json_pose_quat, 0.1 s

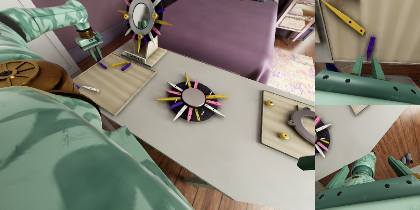R 384 -155 256, 0 0 -100, 0 -100 0, 110. L 329 723 54, 0 0 -100, -100 -9 0, 24. Base. Head 48 57. Camera 192 52 455, 36 40 -84, 74 -67 0
{"right": {"position": [0.384, -0.155, 0.256], "rotation": [0.000, 1.000, 0.000, -0.001], "gripper": 0.110}, "left": {"position": [0.329, 0.723, 0.054], "rotation": [0.001, 0.737, -0.676, -0.001], "gripper": 0.024}, "base": [0.000, 0.000, 0.000], "head": [0.835, 0.996]}

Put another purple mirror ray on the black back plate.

{"right": {"position": [0.383, -0.155, 0.256]}, "left": {"position": [0.329, 0.721, 0.051]}}
